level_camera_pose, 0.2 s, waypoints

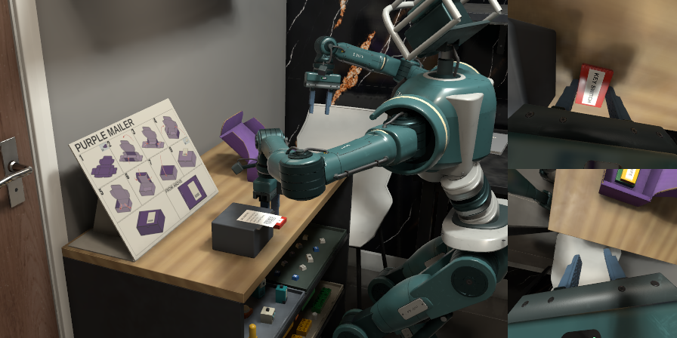R 211 562 1918, -9 98 -18, -99 -10 -7, 42. L 38 694 1393, 1 100 -1, 41 0 91, 50. Base. Camera 1489, 0 37 93, 100 1 0
R553640730491598482401490493042 L509674598501600499541500591050 B500500500

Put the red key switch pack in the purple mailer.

R553640730491598482401489493042 L510673598501600499541500591039
